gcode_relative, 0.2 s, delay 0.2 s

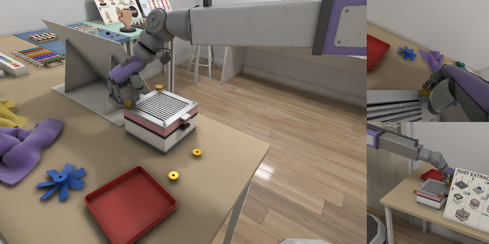R 808 114 877, 0 -1 -100, 62 78 -1, 16, tips 17 31 122, 24 62 123, 6 63 123, -8 29 65, -17 31 57. Base. Camera 392 517 1216, 40 -71 -58, -85 -52 5

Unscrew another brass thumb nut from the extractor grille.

G91 G1 X0.0 Y-0.4 Z0.3 A0.0 B-0.2 C0.1 S1.3
M100 (thumb) -1.2 -0.3 0.2
